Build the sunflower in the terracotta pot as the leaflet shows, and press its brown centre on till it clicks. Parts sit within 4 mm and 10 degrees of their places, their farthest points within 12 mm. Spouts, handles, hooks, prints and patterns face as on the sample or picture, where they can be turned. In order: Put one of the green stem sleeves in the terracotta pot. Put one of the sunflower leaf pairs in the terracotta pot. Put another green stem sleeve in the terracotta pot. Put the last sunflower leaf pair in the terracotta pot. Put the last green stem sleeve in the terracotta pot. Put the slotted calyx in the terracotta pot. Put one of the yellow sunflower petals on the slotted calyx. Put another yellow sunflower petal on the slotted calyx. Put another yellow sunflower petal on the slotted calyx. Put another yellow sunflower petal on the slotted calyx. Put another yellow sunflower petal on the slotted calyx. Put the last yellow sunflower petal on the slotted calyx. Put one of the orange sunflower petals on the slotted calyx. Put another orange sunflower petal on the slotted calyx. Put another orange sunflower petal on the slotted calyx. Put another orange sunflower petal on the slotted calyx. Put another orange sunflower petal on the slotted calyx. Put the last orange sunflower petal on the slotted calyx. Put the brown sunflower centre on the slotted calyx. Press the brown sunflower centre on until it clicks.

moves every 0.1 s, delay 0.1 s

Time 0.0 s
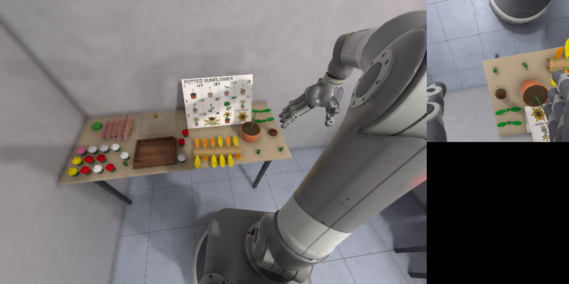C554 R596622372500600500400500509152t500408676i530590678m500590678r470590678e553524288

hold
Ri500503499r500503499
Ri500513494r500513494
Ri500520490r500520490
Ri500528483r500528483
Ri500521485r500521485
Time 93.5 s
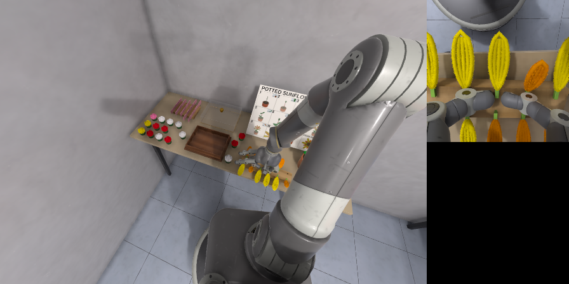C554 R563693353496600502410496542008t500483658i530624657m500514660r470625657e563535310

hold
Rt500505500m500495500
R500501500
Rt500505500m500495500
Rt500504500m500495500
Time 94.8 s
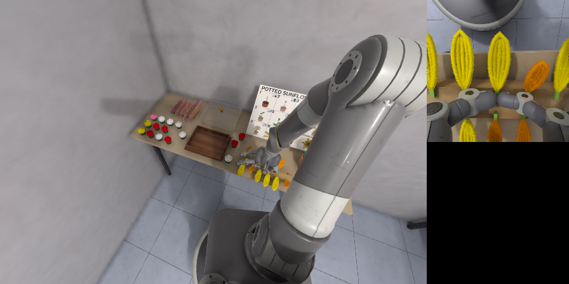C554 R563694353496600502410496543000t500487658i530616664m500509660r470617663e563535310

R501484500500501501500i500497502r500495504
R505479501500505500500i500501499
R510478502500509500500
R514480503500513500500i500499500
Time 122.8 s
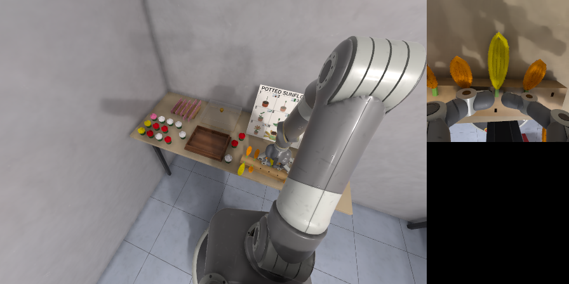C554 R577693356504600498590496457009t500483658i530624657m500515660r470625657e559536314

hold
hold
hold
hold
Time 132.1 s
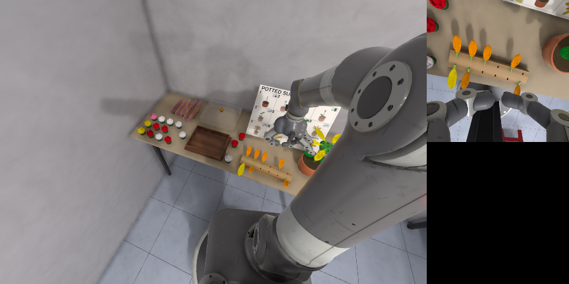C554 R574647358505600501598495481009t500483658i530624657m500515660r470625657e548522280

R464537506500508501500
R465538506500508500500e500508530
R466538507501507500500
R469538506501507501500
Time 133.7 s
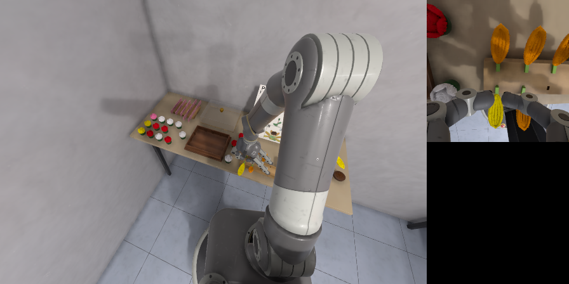C554 R543689363504600498590496457009t500483658i530624657m500515660r470625657e543535313

R500509500
R500505500
hold
hold
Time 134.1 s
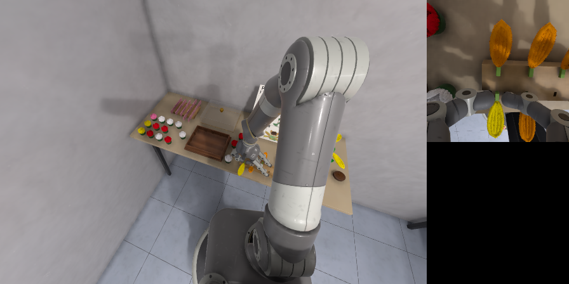C554 R543693362503600498590496457009t500483658i530624657m500515660r470625657e543537317

Rt500504500m500496500
Rt500505500m500495500
R500500500m500495500
Rt500504500m500495500
Rt500504500m500496500
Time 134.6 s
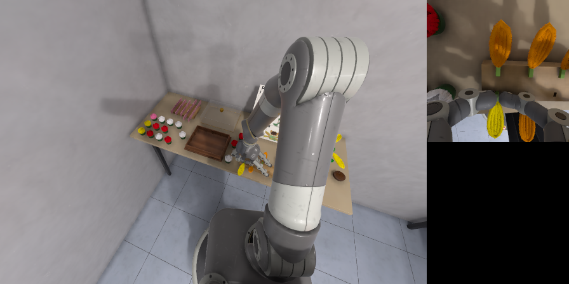C554 R543693362503600499590496457001t500487658i530624657m500511660r470625657e543537317

R500501500t500500499i500499501m500498498r500498502
Ri500495504m500498498r500493506
Ri500493506r500493506
R500501500t500502499i500493506m500497499r500493506
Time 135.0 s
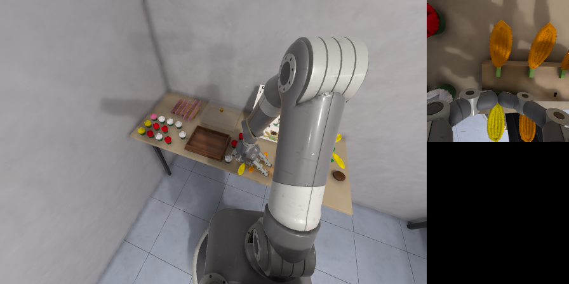C554 R543693363503600499590496457000t500487658i530624658m500510660r470624658e543537317

Ri500493505r500494505
R500499500i500496503r500496503
R500492500i500497502r500499501
R501483500i500496502
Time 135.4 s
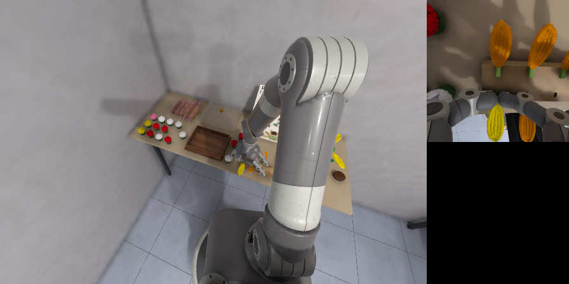C554 R543693363503600499590496457000t500487658i530614665m500509660r470615665e543537317

R505475499500496500500i500497502r500499500
R511470498500491500500i500498501r500501499
R517466497500487500500
R521465496499484500500r500497502
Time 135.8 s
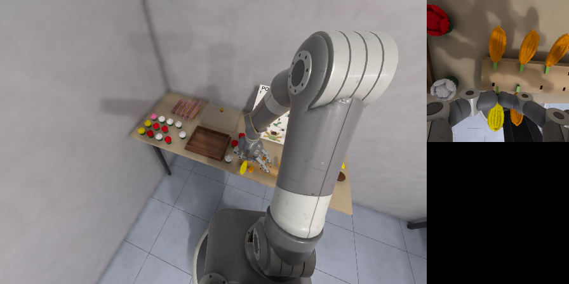C554 R545683362504600499593496463000t500487658i530611667m500509660r470614666e545532308

R523466496499482500500r500497502
R524468497500482500500
R524469496500482500500r500498501
R524469496499482499500
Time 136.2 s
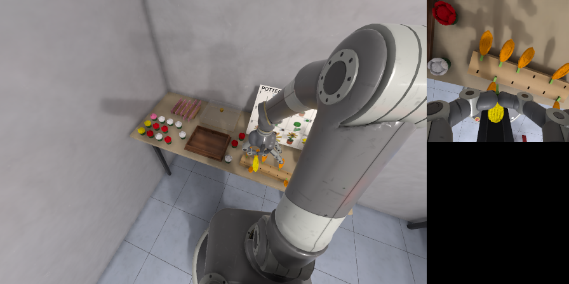C554 R555668361504600500599496489000t500487658i530611667m500509660r470613667e548526294

R524470497499482499500
R525471497499482500500
R526471497499482500500
R527471497500482500500
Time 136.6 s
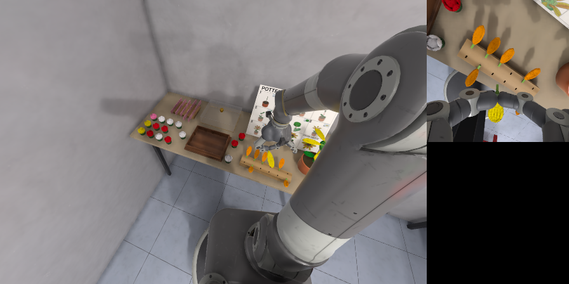C554 R566655359504600501599496516000t500487658i530611667m500509660r470611667e549523283

R528474497500482500500
R531476498499482499500
R538481499499482499500
R543487500500482500500
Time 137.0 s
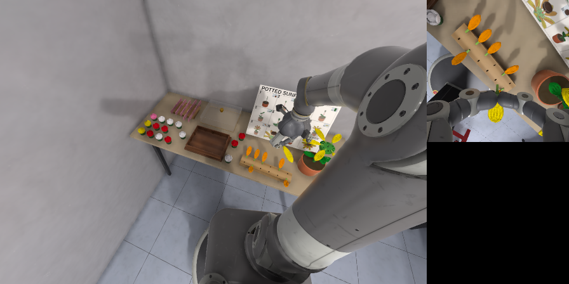C554 R578643358504600502590496543000t500487658i530611667m500509660r470611667e549522277

R548495500500482500500
R550500500500482499500
R551503500500482499500
R551503500500482499500
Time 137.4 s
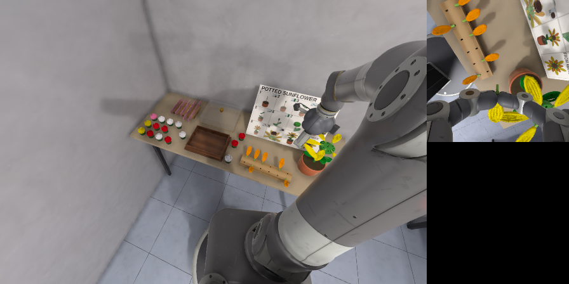C554 R599640358503600503575496566000t500487658i530611667m500509660r470611667e554523281

R551504500500482499500
R550505500500482500500
R547506499500483500500e527510512
R543506499500484499500
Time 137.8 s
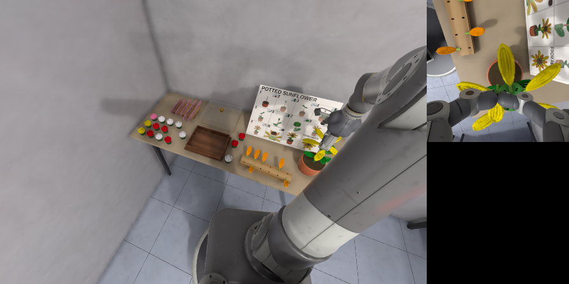C554 R621641358502600504554496584000t500487658i530611667m500509660r470611667e564526289

R532507499500487499500
R520508500501491499500
R509505501501495499500
R502501500
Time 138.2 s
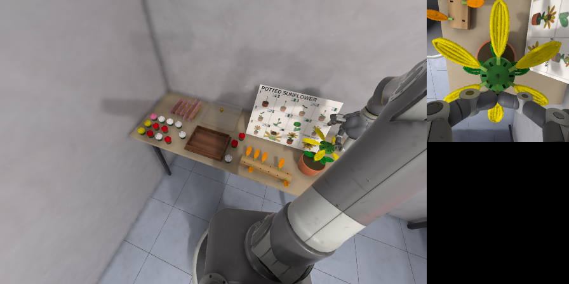C554 R635644358501600504537496593000t500487658i530611667m500509660r470611667e573530293

hold
hold
R500500500
hold
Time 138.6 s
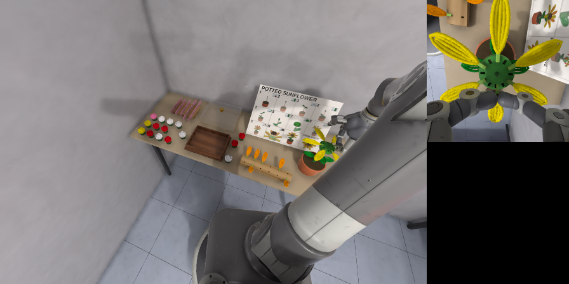C554 R636645358502600504535495594000t500487658i530611667m500509660r470611667e573530293

R500500500499500498500
R500500500497500494500
R499500500494500491500
R498500500492500487500
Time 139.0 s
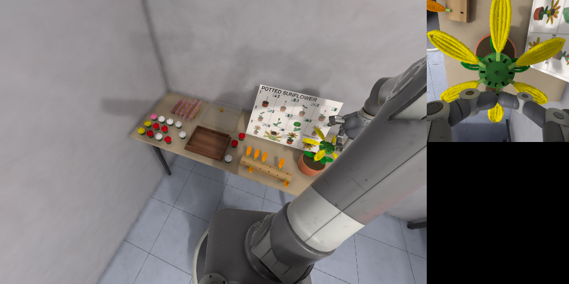C554 R637645358506600502535496594000t500487658i530611667m500509660r470611667e572530293

R498500501492500485500
R498500501492501484500
R499500501492501486500
R499501500494500490500
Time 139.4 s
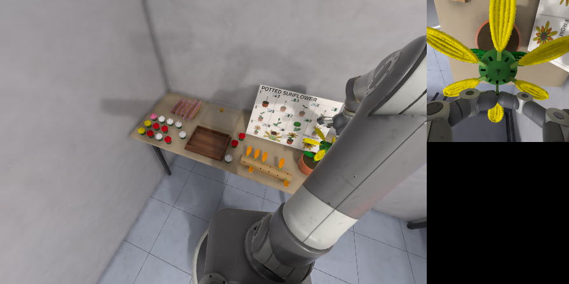C554 R637645358529595490535499594000t500487658i530611667m500509660r470611667e566529296

R499500500496500493500
hold
hold
hold
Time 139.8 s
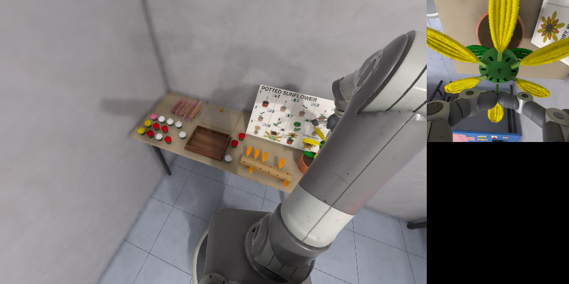C554 R636645358536592485535501594000t500487658i530611667m500509660r470611667e563530299

R500502500
R500504501501499501500
R500505501
R500505500
